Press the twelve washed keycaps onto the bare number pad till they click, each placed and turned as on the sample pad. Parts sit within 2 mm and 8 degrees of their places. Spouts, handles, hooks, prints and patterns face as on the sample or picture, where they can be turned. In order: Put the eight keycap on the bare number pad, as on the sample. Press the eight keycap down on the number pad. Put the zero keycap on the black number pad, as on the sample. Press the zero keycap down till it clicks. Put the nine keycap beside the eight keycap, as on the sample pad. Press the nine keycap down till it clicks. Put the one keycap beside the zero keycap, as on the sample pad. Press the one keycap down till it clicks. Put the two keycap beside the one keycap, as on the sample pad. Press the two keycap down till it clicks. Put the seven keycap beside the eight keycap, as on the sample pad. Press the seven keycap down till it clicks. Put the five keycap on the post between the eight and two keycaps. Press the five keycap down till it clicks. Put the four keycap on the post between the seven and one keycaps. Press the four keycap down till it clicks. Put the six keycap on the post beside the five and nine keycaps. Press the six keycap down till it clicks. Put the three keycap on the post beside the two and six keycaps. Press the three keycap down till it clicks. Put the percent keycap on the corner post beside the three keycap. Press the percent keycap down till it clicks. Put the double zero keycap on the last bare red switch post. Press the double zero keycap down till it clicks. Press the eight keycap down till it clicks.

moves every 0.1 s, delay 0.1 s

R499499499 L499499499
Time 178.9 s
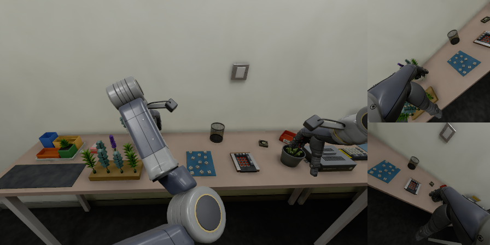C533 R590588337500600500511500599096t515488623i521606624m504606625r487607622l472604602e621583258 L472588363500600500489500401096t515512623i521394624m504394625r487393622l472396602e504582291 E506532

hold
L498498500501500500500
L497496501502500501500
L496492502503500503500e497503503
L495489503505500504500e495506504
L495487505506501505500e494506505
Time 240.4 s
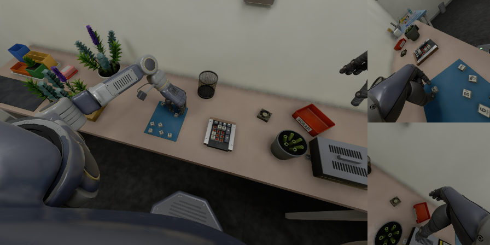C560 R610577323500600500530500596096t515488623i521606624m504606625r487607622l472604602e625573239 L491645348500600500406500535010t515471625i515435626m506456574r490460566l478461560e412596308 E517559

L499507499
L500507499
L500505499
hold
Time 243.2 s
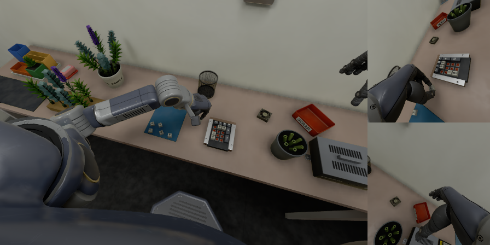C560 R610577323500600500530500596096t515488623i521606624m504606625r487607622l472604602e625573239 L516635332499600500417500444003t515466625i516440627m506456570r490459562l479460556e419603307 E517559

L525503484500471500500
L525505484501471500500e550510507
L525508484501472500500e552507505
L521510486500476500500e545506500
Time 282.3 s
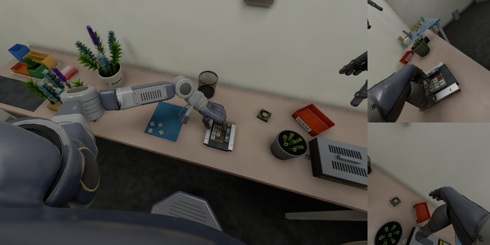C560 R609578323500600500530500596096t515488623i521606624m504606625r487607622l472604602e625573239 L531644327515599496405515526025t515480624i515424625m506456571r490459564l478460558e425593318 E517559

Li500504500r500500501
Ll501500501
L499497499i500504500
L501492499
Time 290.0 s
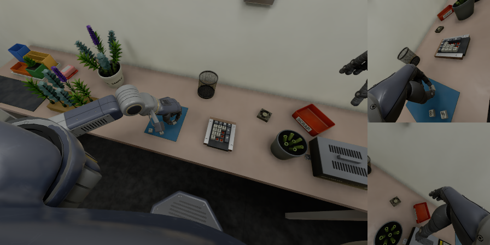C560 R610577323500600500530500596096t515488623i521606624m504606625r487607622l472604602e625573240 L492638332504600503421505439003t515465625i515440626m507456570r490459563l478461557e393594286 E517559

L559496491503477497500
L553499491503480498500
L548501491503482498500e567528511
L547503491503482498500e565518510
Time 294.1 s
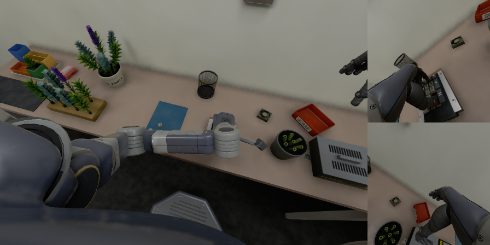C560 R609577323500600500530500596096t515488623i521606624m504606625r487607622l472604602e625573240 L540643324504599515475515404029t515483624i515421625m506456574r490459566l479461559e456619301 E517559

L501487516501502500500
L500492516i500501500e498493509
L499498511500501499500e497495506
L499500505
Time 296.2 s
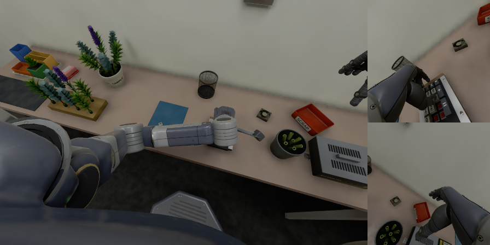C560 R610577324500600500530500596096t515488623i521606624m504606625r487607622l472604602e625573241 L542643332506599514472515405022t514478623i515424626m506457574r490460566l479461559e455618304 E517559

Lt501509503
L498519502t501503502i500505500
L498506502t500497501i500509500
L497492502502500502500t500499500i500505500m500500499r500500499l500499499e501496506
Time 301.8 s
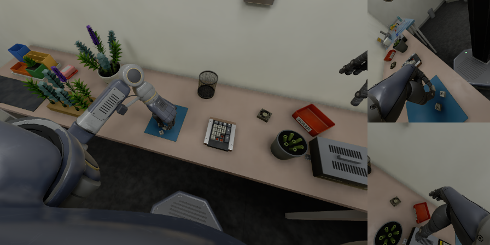C560 R610577323500600500530500596096t515488623i521606624m504606625r487607622l472604602e625573239 L482639326496600502413496549003t515467624i516441625m506456570r490459562l479461556e410612288 E517559

L539495494501526501500
L539496494502526501500
L539497494502526501500
L538498494502527501500
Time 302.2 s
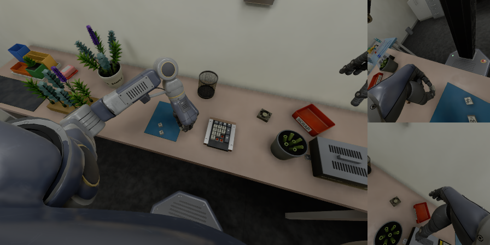C560 R610577323500600500530500596096t515488623i521606624m504606625r487607622l472604602e625573239 L500637324495600506440492579003t515467624i516441625m506456570r490459562l479461556e422604308 E517559

L538499494502527500500i500503499m500500499l500499499
L539500494502526500500e547481524
L538501494503526500500e549480519
L538502494503526500500e551481513
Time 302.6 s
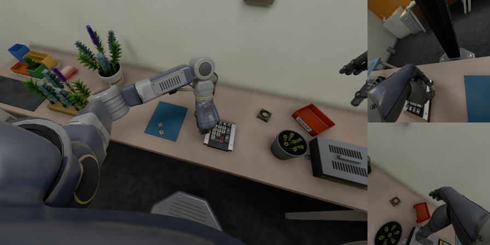C560 R609577323500600500530500596096t515488623i521606624m504606625r487607622l472604602e625573239 L515637322497599510471490595003t515467624i516441625m506456569r490459562l479460556e442596321 E517559

L538503494503527500500
L537504494503527499500
L532506495502522499500
L522507497502516499500
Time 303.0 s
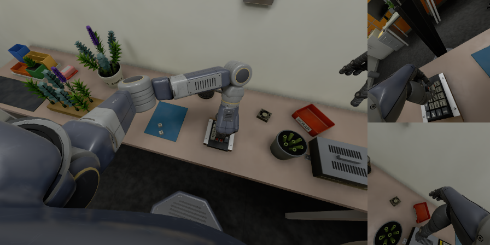C560 R609578323500600500530500595096t515488623i521606624m504606625r487607622l472604602e625573239 L534639320502599514516486598003t515467624i516441625m506456569r490459562l479460555e464589324 E517559

L511506498501509499500
hold
hold
hold
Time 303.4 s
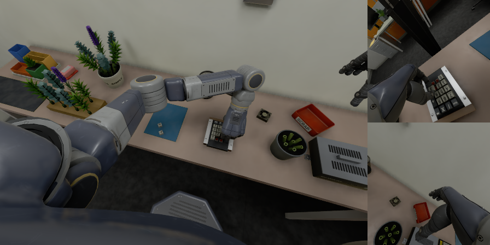C560 R609578323500600500530500596096t515488623i521606624m504606625r487607622l472604602e624573239 L539641319504599515527485595003t515467624i516441625m506456569r490459562l479460555e473587323 E517559

L499500499500500500500
hold
L499499499
hold
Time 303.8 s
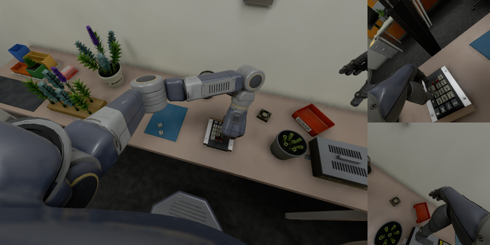C560 R609578323500600500530500596096t515488623i521606624m504606625r487607622l472604602e625573239 L539641319504599515527485595003t515467624i516441625m506456569r490459562l479460555e474587323 E517559

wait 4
L498499499
hold
hold
hold
L498505499
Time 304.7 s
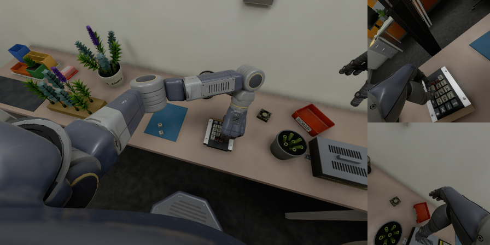C560 R609578323500600500530500596096t515488623i521606624m504606625r487607622l472604602e625573239 L539641319504599515527485595003t515467624i516441625m506456569r490459562l479460555e473587323 E517559

L497510499
L498509499
L499505499
L499502499
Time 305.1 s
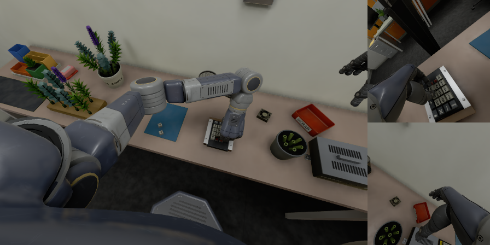C560 R609578323500600500530500596096t515488623i521606624m504606625r487607622l472604602e625573239 L538644319504599515527485595003t515467624i516441625m506456569r490459562l479460555e473588322 E517559

hold
hold
Lt500498500i500502500
Lt500499500i500501500
Lt500502500i500499500
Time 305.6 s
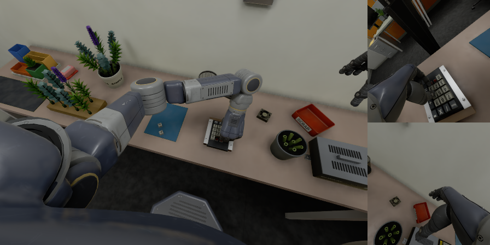C560 R609578323500600500530500596096t515488623i521606624m504606625r487607622l472604602e625573239 L538644319504599515527485595004t515467625i516441626m506456569r490459562l479460555e473589322 E517559

Lt500503500i500497500
Lt500505500i500495500
Lt500509500i499491500m500500501r500500501l500500501
Lt500516500i499486500m500500502r500500502l500500502
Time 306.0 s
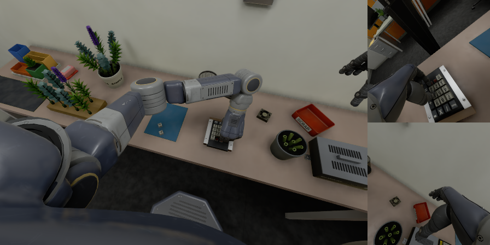C560 R609578323500600500530500596096t515488623i521606624m504606625r487607622l472604602e625573239 L538644319504599515527485595007t515469624i516438626m506456569r490459562l479460555e473589322 E517559

Lt500516499i499485500
Lt501513499i500488500m500500502r500500502l500500502
Lt500505500i500497500m500500503r500500502
Lt500497500i500501500m500500503
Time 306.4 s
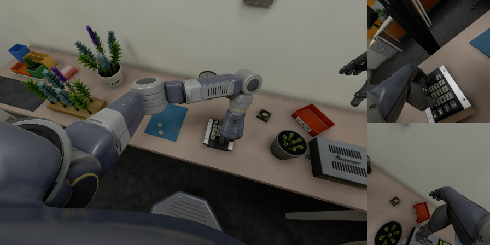C560 R609578323500600500530500596096t515488623i521606624m504606625r487607622l472604602e625573239 L538644319504599515527485595031t515485624i515423625m506456571r490459564l479460557e473589322 E517559

Li500503500l500501501
Lt500496500r500501501
hold
L499496499499499500500l501500501
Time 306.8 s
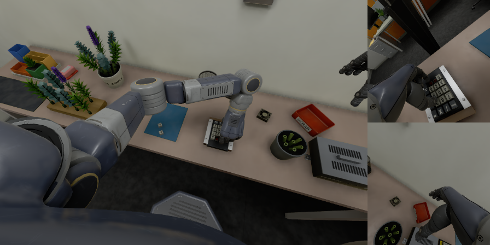C560 R609578323500600500530500596096t515488623i521606624m504606625r487607622l472604602e625573239 L538644319504599515527485595027t515483624i515424625m506456574r490459565l478461559e473589322 E517559

L499491498497497500500
L501488496494493501500
L502489493489487502500e503499500
L502491491485484503500
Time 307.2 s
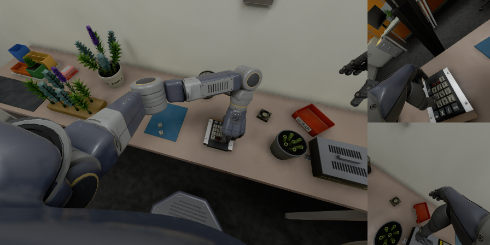C560 R609578323500600500530500596096t515488623i521606624m504606625r487607622l472604602e625573239 L539641318502600508519492598027t515482624i515424625m506456574r490460566l479461560e473588322 E517559

L502494492484483502500
L501497492487486500500
L500499494491490500500
L500500496495494500500
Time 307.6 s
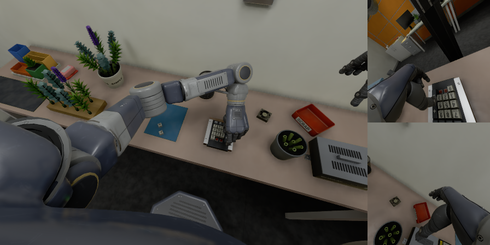C560 R609578323500600500530500596096t515488623i521606624m504606625r487607622l472604602e625573239 L540639314500599487497513599027t515482624i515424625m506456574r490460566l479461560e472591321 E517559

hold
hold
hold
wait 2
L498503499
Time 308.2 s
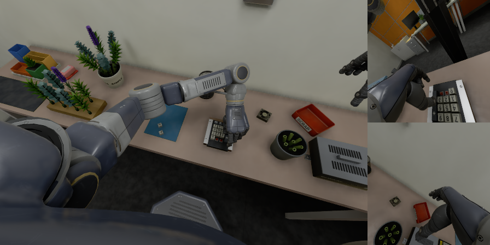C560 R609578323500600500530500596096t515488623i521606624m504606625r487607622l472604602e625573239 L540639313501599484493516598027t515482624i515424625m506456574r490460566l479461560e472593321 E517559

L497507498
L497509498
L498509499
L499510500
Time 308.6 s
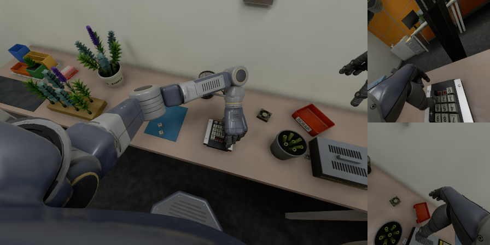C560 R609578323500600500530500596096t515488623i521606624m504606625r487607622l472604602e625573239 L540642313501599484493516598027t515482624i515424625m506456574r490460566l479461560e471594320 E517559

L499511500
L499515498499500500500t499501501
L498518498
L498520497
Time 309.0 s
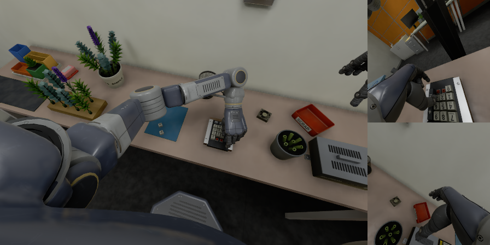C560 R610578323500600500530500596096t515488623i521606624m504606625r487607622l472604602e625573240 L541643314501599485493515599024t516480623i515424625m506456574r490460566l479461560e472594320 E517559

L498521497498500500500t498504502
L498521496
Lt497507503
hold
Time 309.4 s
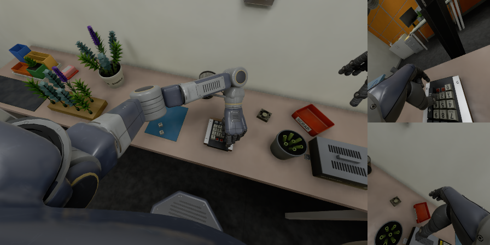C560 R610578323500600500530500596096t515488623i521606624m504606625r487607622l472604602e625573240 L541644315502599487493513599022t517477623i515424625m506456574r490460566l479461560e473594321 E517559

Lt496509503
L498518495t497504502i500504500
L498506495t498494501i500511500e500502500
L497492496t498500500i500504499m500500499r500500499l500500499e497498503
L490484498496499500500t499496499i500504499m500500498r500499498l500500498
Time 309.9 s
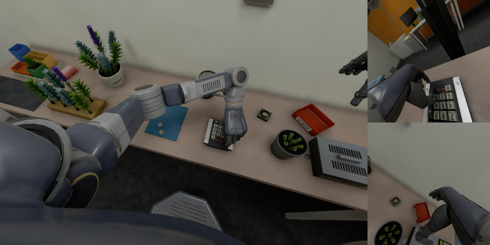C560 R610577323500600500530500596096t515488623i521606624m504606625r487607622l472604602e625573240 L541643314501599487493513599020t516478624i515428626m506456574r490460566l479461560e472593321 E517559

L479481501499497499500t500496499i500503499m500500497r500500497l500500497
L463486504501494499500m500500497
L451490507502492500500t500500501i500500501m500500502r500500502l500500502
L446494509503492501500t500498501i500502501e445503499
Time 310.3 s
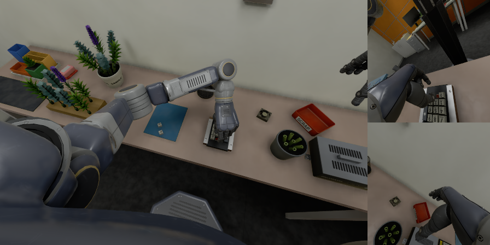C560 R609577323500600500530500596096t515488623i521606624m504606625r487607622l472604602e624573240 L529636315502599487487513598012t515472624i515434625m507456571r491460563l479461557e460595322 E517559

L446498510504492501500t500498500i500502500m500500502r499500501l500500501e443495499
L447501510504492501500t500498500i500503500m500500501r499500501l500500501e444491496
L447502508503492501500t500496499i500504499r500500499l500500499e447494489
L447504509503491501500t500501500i500499500r500500501l500500501e450493485
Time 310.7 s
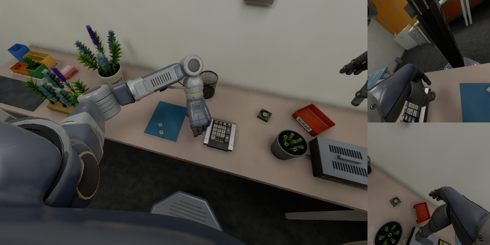C560 R609577323500600500530500596096t515488623i521606624m504606625r487607622l472604602e625573239 L508635319503600492476508597010t515471624i515435625m507457573r490460565l479461559e436595320 E517559

L447507509503491502500t500500501i500499500e453491483
L447511509503492502500t500501500e457495478
L451514508503493502500e465501475
L465515506502495502500
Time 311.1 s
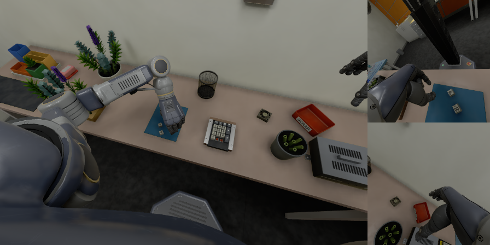C560 R610577323500600500530500596096t515488623i521606624m504606625r487607622l472604602e625573239 L483640324501600498462502592010t515471624i515435625m507457574r490460566l479461560e414593312 E517559

L481515503501497501500
L493509501
hold
L500500499
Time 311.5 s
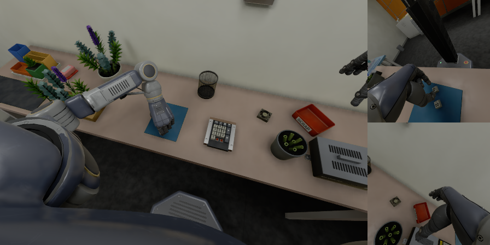C560 R610577323500600500530500596096t515488623i521606624m504606625r487607622l472604602e625573239 L475644325500600499458501591010t515471624i515435625m507457574r490460566l478461560e408595305 E517559

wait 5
L500500499
hold
hold
hold
L499502499
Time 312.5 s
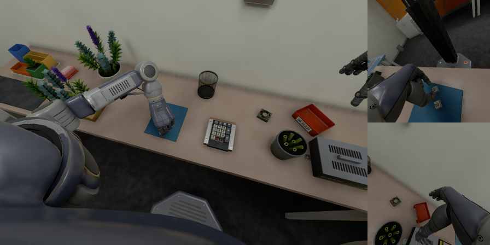C560 R610577323500600500530500596096t515488623i521606624m504606625r487607622l472604602e625573239 L475645325500600500458500591010t515471624i515435625m507457574r490460566l478461560e408595305 E517559

L498504498
L498506498
L499508499
L499507499
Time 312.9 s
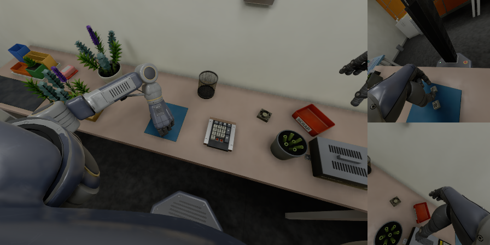C560 R610577323500600500530500596096t515488623i521606624m504606625r487607622l472604602e625573239 L475646325500600500458500591010t515471624i515435625m507457574r490460566l478461560e408596305 E517559

L500505499
L500502499501500500500
hold
hold
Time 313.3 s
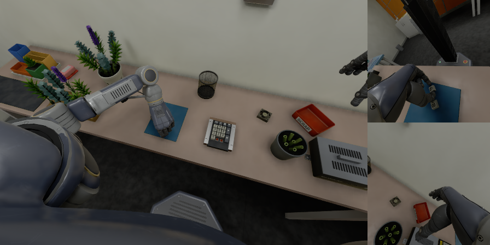C560 R610577323500600500530500596096t515488623i521606624m504606625r487607622l472604602e625573239 L475649325500600500458500591010t515471624i515435625m507457574r490460566l478461560e408597304 E517559

Lt500496500i500504500
hold
Li500504500
Lt500497500i501504500
Lt500497500i501504500
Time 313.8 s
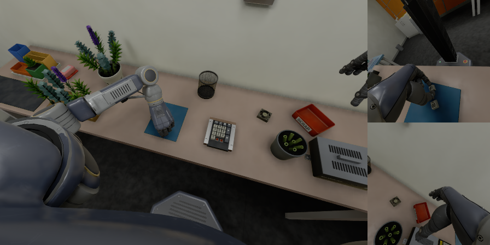C560 R610577323500600500530500596096t515488623i521606624m504606625r487607622l472604602e625573239 L475649325500600500458500591005t515467624i516439625m507457574r490460566l478461560e408597304 E517559

Lt500501500i500501500
Lt500498499i500503499m500500499r500500498l500500498
Lm500500497r500500497
L503494499500499500500t500495499i500504499l501500497
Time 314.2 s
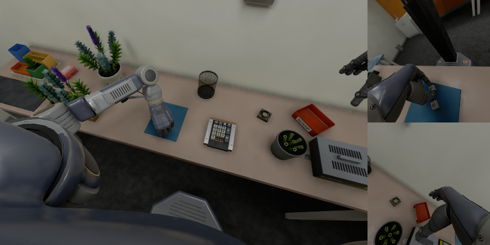C560 R610577323500600500530500596096t515488623i521606624m504606625r487607622l472604602e625573239 L475649325500600500458500591004t515468624i516440626m507457574r490460566l478461560e408597304 E517559

L510484498499496500500m500500497r500499498
L524477496498490499500r500499498l501500498e506497508
L543477493497483498500e513501510
L556481490497478498500m500500499e519507510
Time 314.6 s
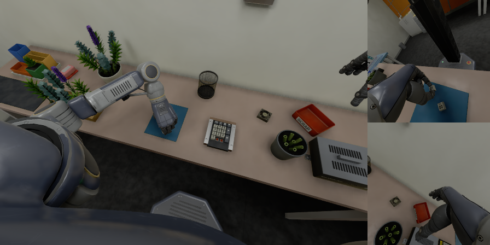C560 R610577323500600500530500596096t515488623i521606624m504606625r487607622l472604602e625573239 L481643324501600499451501587003t515466624i516441626m507456570r490459563l479460557e410596306 E517559

L561487489497476497500e521511508
L562493490497475496500e522512506
L562497490497475496500e524513504
L561501489498475496500e525514503
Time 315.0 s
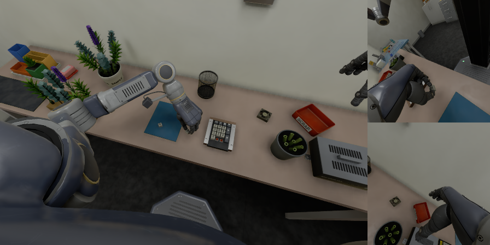C560 R609577323500600500530500596096t515488623i521606624m504606625r487607622l472604602e625573239 L506637320505600495425508565003t515466624i516441626m507456570r490459562l479460556e418599310 E517559

L562504489499475495500e526514502
L553507491499478495500e524513500
L536509493499485496500e517511498
L519508496500492498500
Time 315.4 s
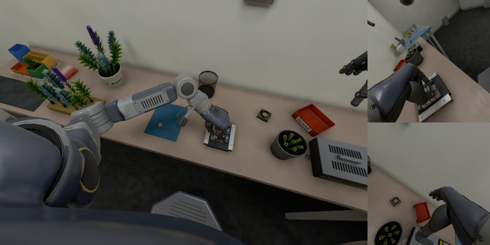C560 R609577323500600500530500596096t515488623i521606624m504606625r487607622l472604602e625573239 L533638316513599495407514535003t515466624i516441626m507456570r490459562l479460556e430605312 E517559

L506504498
L500502499501499499500
L498500499
hold
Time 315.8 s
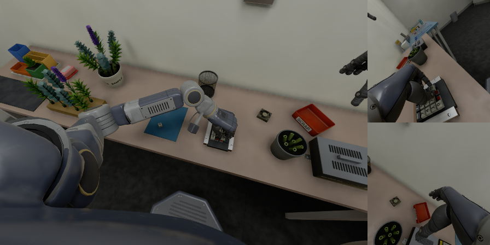C560 R609577323500600500530500596096t515488623i521606624m504606625r487607622l472604602e625573239 L538640315514599495405515528003t515466624i516441626m507456570r490459562l479460556e432606311 E517559

hold
hold
L499504500500501500500
L498508500500502500500
